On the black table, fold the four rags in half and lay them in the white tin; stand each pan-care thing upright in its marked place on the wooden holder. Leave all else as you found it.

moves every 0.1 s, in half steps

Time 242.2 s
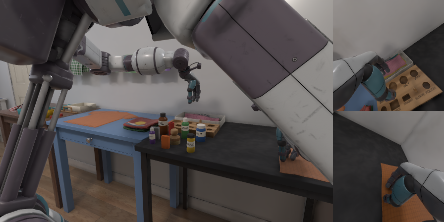C513 R615584410496600497582505557024t521536653i530580655m506580655e575548285 L538543508500600500450500413064t521484653i530400654m506400655e410491502

R500506500
hold
R500506500
hold
hold
Ri501501500
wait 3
R497504500
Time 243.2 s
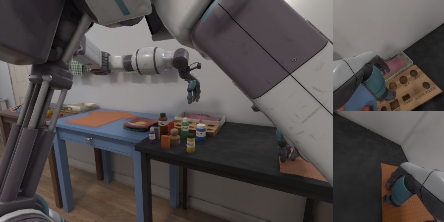C513 R615584410496600497582505557024t521536653i530580654m506580655e575548285 L537543508500600500450500413064t521484653i530400654m506400655e410491502

R494504503
R490504504
R484506507
R479506510
R473504516
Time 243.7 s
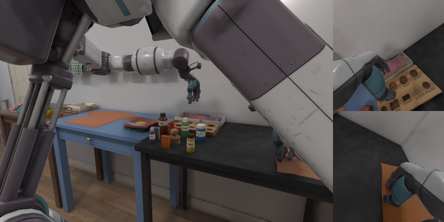C513 R612584412497600497582504557024t521536653i530581655m506580655e574549286 L538543508500600500450500413064t521484653i530400654m506400655e410491502

R467504518
R467504518
R467504518
R467504518i500499500
R466504517
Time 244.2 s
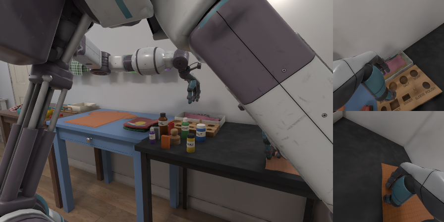C513 R604584417497600497582505557024t521536653i530581655m506580655e572553291 L537543508500600500450500413064t521484653i530400654m506400655e410491502

R466504517
R467504518
R467504518
R467504518
R467504518
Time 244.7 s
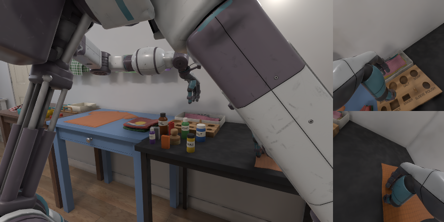C513 R596584421496600497582505557024t521536653i530580654m506580655e569557295 L538543508500600500450500413064t521484653i530400654m506400655e410491502

R466504517
R466504517
R467504518
R467504518
R467504518
